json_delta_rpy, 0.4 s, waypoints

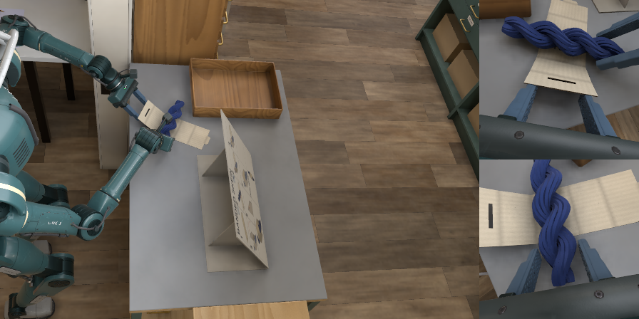R 536 135 23, 34 54 -77, 85 -52 1, 53. L 484 251 35, 62 -39 -68, -54 -84 0, 58. Base. Camera 291 -816 1448, 29 48 -83, 95 -24 19

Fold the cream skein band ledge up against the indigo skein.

{"right": {"position": {"x": 0.4, "y": -1.9, "z": -6.8}, "rotation": {"roll": -0.9, "pitch": 0.8, "yaw": -0.2}, "grip": 0.39}, "left": {"position": {"x": 45.4, "y": -29.2, "z": 31.5}, "rotation": {"roll": 0.5, "pitch": 0.7, "yaw": 0.0}}}
